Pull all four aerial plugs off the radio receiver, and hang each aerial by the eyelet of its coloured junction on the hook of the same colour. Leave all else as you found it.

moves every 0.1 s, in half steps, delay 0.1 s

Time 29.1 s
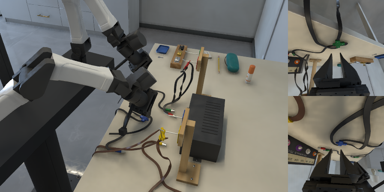C539 R506682446542572556419503558027 L504681504565575512476505597024

hold
R496512507
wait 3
R487528513500496506500 L491514497497502503500
R482544518501498510500 L479530499
R480548517501498510500 L473538502499500504500
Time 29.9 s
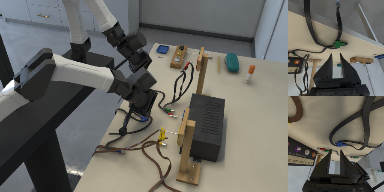C539 R505684447541572556418502558027 L504682504564576511476506597024

R486540511500498508500 L473538502497500506500
R490534507 L482534499
R492532506500498506473 L486532497499500501500
L490526499
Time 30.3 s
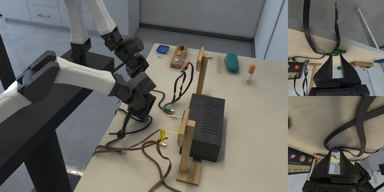C539 R504688448538574555418499558027 L500688504563577511476506597024

L492520500
L494516500
L493516499499500501476
hold
